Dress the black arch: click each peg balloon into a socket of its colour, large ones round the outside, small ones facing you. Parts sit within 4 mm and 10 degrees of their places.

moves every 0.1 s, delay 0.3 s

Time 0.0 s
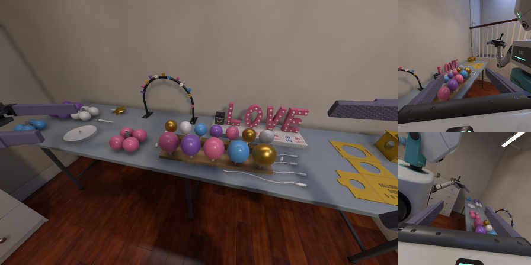C536 R543525278404507529526475593128e613594246 L422537315596509527528493404128e374574237 E493536

hold
R500498500 L500498500
R500492500e500492500 L500492500e500492500
R500484500e499484500 L500484500e500483500
R500478500e501478500 L500478500e500478500
R500474500e505474502 L500474500e499477502
R500476500e503476502 L500476500e499478501
R500479500e500480500 L500480500e500480500
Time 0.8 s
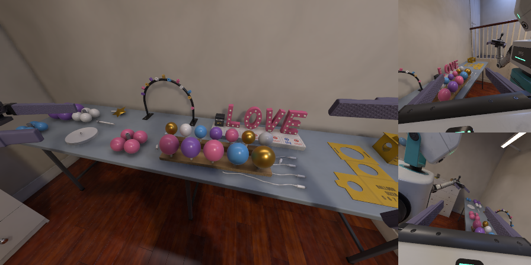C536 R543524278404507528526475593128e613595246 L422537315596509527528493404128e374575237 E493536

R500480500e499481499 L500481500e500480500
R500481500e498482499 L500481500e500481499
R500481500e498482500 L500481500e500480499
R500482500e498482499 L500482500e500481499
R500487500e495487497 L500487500e501484498
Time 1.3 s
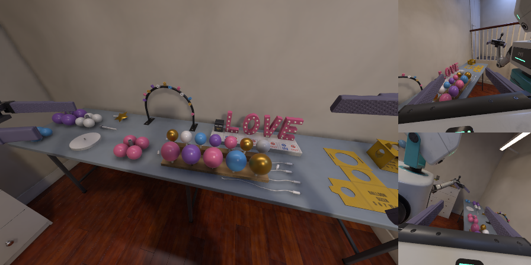C536 R543523278404507528526475593128e615593247 L422536315596509527528493404128e374574237 E493536

L500494500
hold
hold
hold
hold
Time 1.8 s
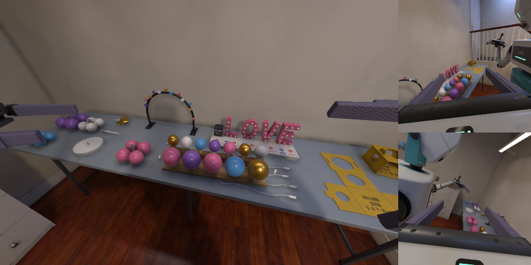C536 R543525278404507528526475593128e613594246 L422537315596509527528493404128e374574237 E493536

B500500501
B500500509
B500500524
L499500499 B500500540
B500500553
R499500500 L499500499 B500500561
